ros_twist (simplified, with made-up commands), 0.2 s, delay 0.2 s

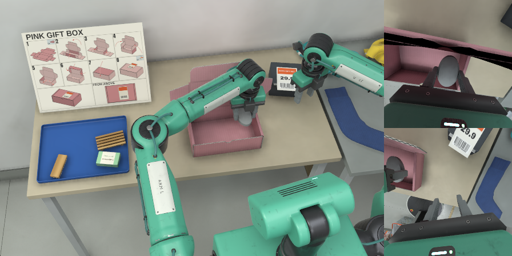R 588 -273 197, 0 0 -100, 34 -94 0, 45. L 623 -89 108, 0 0 -100, -9 -100 0, 51. Base. Camera -208 282 1286, 57 -13 -81, -24 -97 -1

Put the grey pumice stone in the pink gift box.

right_twist: {linear: {x: 0.000, y: 0.000, z: 0.000}, angular: {x: 0.00, y: 0.00, z: 0.00}}
right_gripper: {position: 0.045}
left_twist: {linear: {x: 0.038, y: 0.012, z: -0.180}, angular: {x: 0.00, y: 0.00, z: -0.04}}
left_gripper: {position: 0.049}
cmd_vel: {linear: {x: 0.000, y: 0.000}, angular: {z: 0.00}}
